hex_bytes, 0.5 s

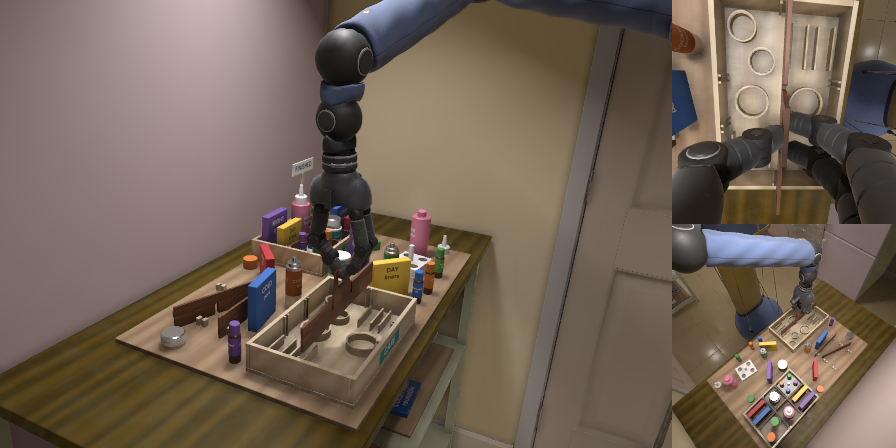R 30 390 877, 7 100 0, 90 -6 -44, 0, tips 0 -9 176, 15 11 177, -15 11 177. Base. Camera 568, 2 34 94, 100 -5 0

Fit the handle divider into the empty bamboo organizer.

8237E3860800800800FFF800800800800800800800800800800800800
